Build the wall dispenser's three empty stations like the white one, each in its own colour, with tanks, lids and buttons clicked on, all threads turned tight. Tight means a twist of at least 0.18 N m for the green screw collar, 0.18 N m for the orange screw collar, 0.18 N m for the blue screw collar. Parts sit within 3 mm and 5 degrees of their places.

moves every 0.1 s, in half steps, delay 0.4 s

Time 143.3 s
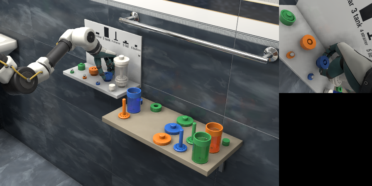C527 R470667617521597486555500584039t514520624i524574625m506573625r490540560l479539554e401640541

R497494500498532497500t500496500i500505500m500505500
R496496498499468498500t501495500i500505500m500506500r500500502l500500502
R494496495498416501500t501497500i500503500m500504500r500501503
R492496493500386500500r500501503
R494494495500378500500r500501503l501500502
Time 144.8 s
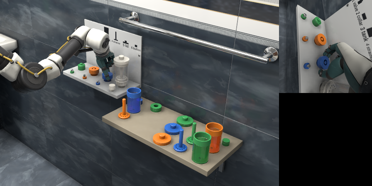C527 R470667617526596505474502597047t515516624i524578625m506578625r490541566l479539559e412633534

R494494502500574500500t501513498i499494499m500496499r500500497l501500497
R495496504501598502500t501514497i499493499m500494498
R496496505502604499500t502514497i499492499m500492498r500500497l501501497
R496496505502608499500r500500497
R498496507500610497500l500500498
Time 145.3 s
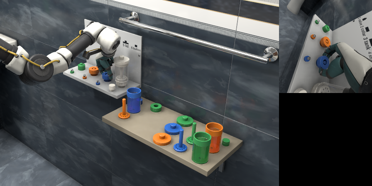C527 R470667617523597511454501589041t514519624i524575625m506575625r490541565l479539559e417627537

R499496506499612498500r500500497l500500498
R499496506499616498500l500500498
R501496504499620498500t501510499i500495500m500495499
R502496503499624498500t500503500i500498500m500498500r500500501l500500501
R502494503499614498500t500499500i500501500m500501500
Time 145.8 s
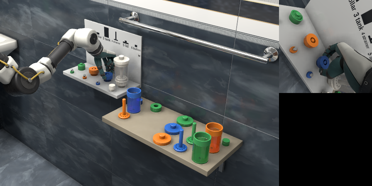C527 R470667617524597492532500595039t514520624i524574625m507574625r490541561l479540555e403639539

R498494501499572498500t500497500i500504500m500504500
R497494500499530498500t501496500i500505500m500505500
hold
Rr500500502l500500501
Ri500501500l500500502
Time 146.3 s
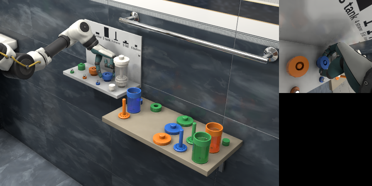C527 R470667618504597475598500518042t514518624i524574625m507575625r490541560l479540555e394634562

R497498500498470501500t500499500r500500504l500500503
R496498498498426501500r500500502l500500502
R494498495500392500500r500500502l500500502
R492494493502378499500r500500502
R492494493502378499500
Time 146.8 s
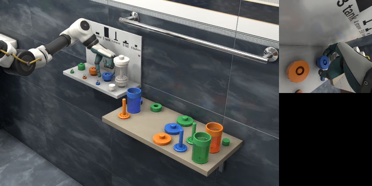C527 R470666618503597475599500513049t515515624i524579625m507579625r490541562l478540556e394632566

R494494495502382499500i500501500l501500501
R495496496503386500500l501499501
R496496495501390502500
R498496494501392502500t500505500i500495500m500495500
R499494496501396502500
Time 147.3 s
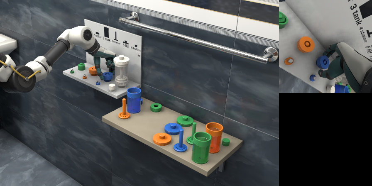C527 R470667617522596486551501586050t515514624i524579625m507580625r491540566l478540558e398640546

R501494494501398502500i500495500m500495500
R500494497501426502500t500504500i500496500m500496500
R499494498501464502500t501504499i499498499m500498499
R496494498501518502500t501509498i499495499m500496499r499500497l500501498
R494494499500564500500t501514497i499493498m499495498
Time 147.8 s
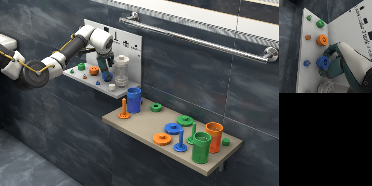C527 R470667617525596509462501593043t515518624i524576625m507576625r491540566l479539559e414631534

R494494502500592500500i499493499l501500497
R494494505502602499500t503513498i499492499m499493498r500500497l501500498
R495494506502606499500l501500498
R496494505502608499500t506513498r500500497l500500498
R499494506499612498500t509514498r500500497l500500498
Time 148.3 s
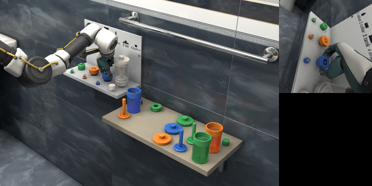C527 R470667617523597510457501590039t514520624i524575625m507574625r490540564l479540558e416629536

R501494504499616498500
R501494504499618498500r500501497l500501498
R496494505500586497500
R492494506500542497500t511514498i498492499r500501498l500501498
R494494502499512498500
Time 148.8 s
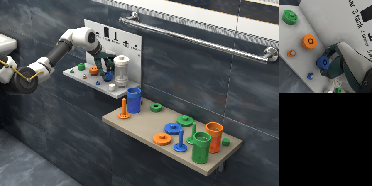C527 R470667617521597487551501586038t511520624i524574625m506573625r490540560l479540554e401639541

hold
Rt510514498m500494499r500501499l500501499
R497494502500506500500t510521495i498488498m500490498r500502500l500501500
R497496502500522500500t511535488i497481495m500484495
R497496502500536500500t512540484i497478494m500481493
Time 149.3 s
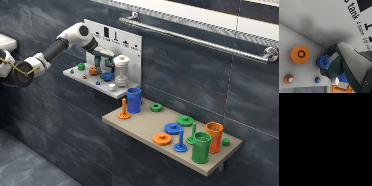C527 R470667617514597478585500553038t511521624i524574625m506573625r490541557l478541552e394639554

R498496504500542500500t513542483i497476493m499479492r499500499
R498494504500544500500i497477493l500500499
R498494501500546500500t515539485i497479494m499480493
R498494501500540500500t517534489i497483496m499484495r500501499
R496494501498526501500t518526493i497488497m499488497
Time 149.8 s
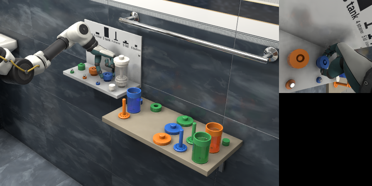C527 R470667617510597476592500539036t510521624i524573625m507573625r490543557l478542552e394637558

R496494501t517519496i496491498m499491498
Rt514513498i497494499m499493499
Rt512510499i497495500m500494499
Rt510508499i498496499m500496499
R496496501500500500500t504504500i499498500m500498500
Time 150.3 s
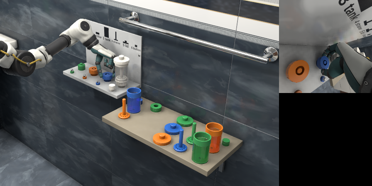C527 R470667618504597474599500513037t508521624i525572625m506573625r490543556l478542551e393633565

R496496501500496500500t499500500i500500499m500501500
R497496500500494500500t496498500i501502500m500502500
Rt497496499i501504499m500504499
Rt500490499i500510500m500510499r500498504l501499503
Rt504492500i499507500m501508500r500499503
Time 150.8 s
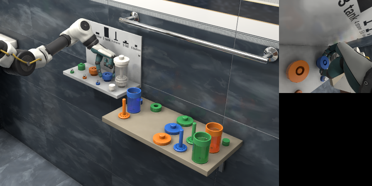C527 R470667618504597474599500513040t512519624i524574626m506574626r490543556l478542551e394632566

Rt505496500i499503500m501503500r500498507l501498506
R497494500i499500500r500500504l500499504
R495474496500496500500t502502500r500500504
R493446490500490500500r500500502l500500502
R489418483499480498500t501501500r500500502
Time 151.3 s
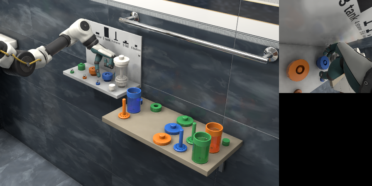C527 R470666618504597474599500515058t511510624i524583625m506584626r490542559l478541553e393633565

R486400475499470498500l501500502
R482396471497464500500r500500502
R483398465496460498500r500499501
R485416461496460498500r500499501l500499501
R490432455496460495500r500499501
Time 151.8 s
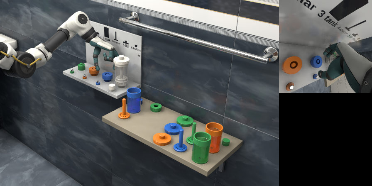C527 R469656616507596475597500525055t514512624i524582625m507582625r490541564l478540558e394634563

R494460446496460495500
R498484438498460497500
R503508432499460498500
R504522429500462500500
R503528435500468500500
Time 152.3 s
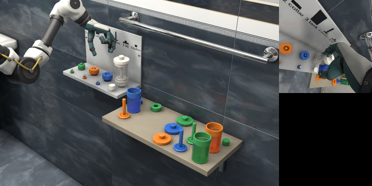C527 R467635606518595476583498555055t514512624i524582625m507582625r490540566l478539560e400635554

R500524447501472502500
R497516467501482502500
hold
hold
hold
